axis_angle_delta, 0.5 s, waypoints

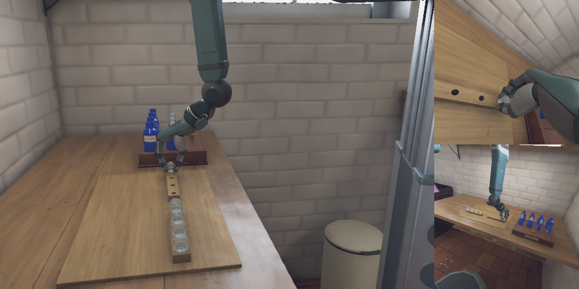R 521 16 839, 5 0 -100, 100 0 5, 9, tips 15 33 124, 24 57 126, 7 58 125. Camera 145 840 1159, 28 -92 -28, -96 -29 0

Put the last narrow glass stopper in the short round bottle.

position: 0.6 -1.4 9.0; rotation: -0.01 0.05 -1.00 1.7; gripper: 0.0; thumb: 0.1 0.9 -0.3; index: -0.1 -0.5 -0.1; middle: 0.0 -0.5 -0.2
